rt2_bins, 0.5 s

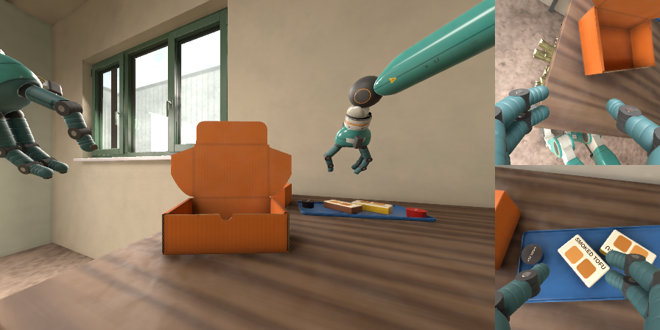R 726 -315 153, 60 -11 -79, -18 -98 1, 59, tips 0 -38 146, 12 38 147, -12 37 147. L 439 281 177, 29 -50 -82, -15 -87 47, 60, tips 0 40 145, 12 -38 147, -12 -38 146. Base. Head 0 0. Camera 183 0 161, 100 0 0, 0 -100 0

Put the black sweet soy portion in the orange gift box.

0 177 186 93 133 151 136 135 128 128 128 128 128 128 128 128 128 128 128 128 128 128 128 132 128 128 128 128 128 128 128 128 128 128 128 128 128 128
